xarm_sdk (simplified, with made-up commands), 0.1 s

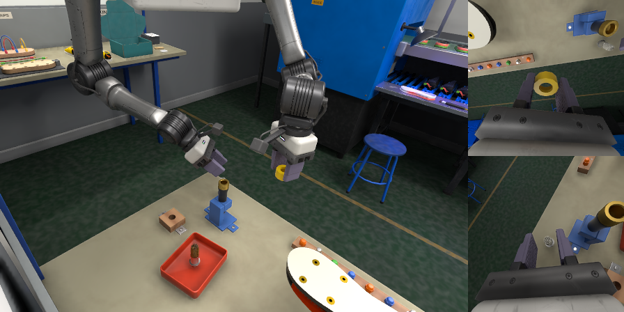R 274 14 940, 45 62 -65, 82 -58 1, 36. L 486 73 1063, 0 0 -100, -100 1 0, 38. Base. Camera 858 -296 1430, -71 43 -56, 47 88 8
right.set_servo_cartesian([274.5, 14.1, 940.1, 179.4, -49.8, 55.1])
right.set_gripper_position(326)
left.set_servo_cartesian([485.9, 72.7, 1063.4, 180.0, 0.0, -90.6])
left.set_gripper_position(346)
base.move(0.0, 0.0, 0.0)

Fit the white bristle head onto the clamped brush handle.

right.set_servo_cartesian([271.5, 16.2, 935.1, 179.6, -49.8, 55.2])
left.set_servo_cartesian([486.1, 72.3, 1063.4, 180.0, 0.0, -90.6])
left.set_gripper_position(293)
base.move(-0.1, 0.0, 0.0)
